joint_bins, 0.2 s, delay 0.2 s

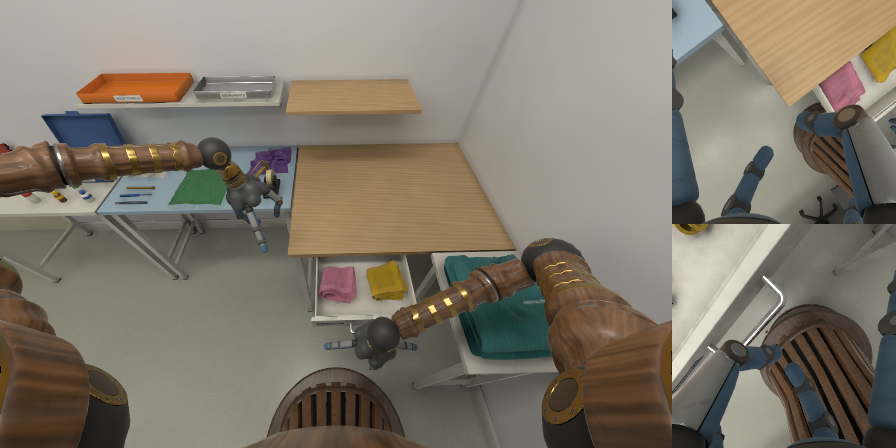R joints 43 63 -146 129 26 -76 -67, 295 -117 733, 10 -1 -100, -100 1 -10, 15, tips 0 -17 179, 146 0 158, 0 17 179, -146 0 157. L joints 55 93 -110 106 -84 57 -32, 662 245 988, 4 -25 -97, 19 -95 26, 50, tips 0 35 179, 146 0 157, -1 -35 179, -146 0 157. Torso joints 422. Base. Head 0 52. Camera 112 1 1659, 61 0 -79, 0 -100 0

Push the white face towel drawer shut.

129 125 128 123 125 128 125 20 128 128 128 128 128 128 128 128 128 128 128 128 128 128 128 128 128 128 128 66 128 128 128 128 128 128 128 128 128 128 128 128 129 128 128 128 128 128
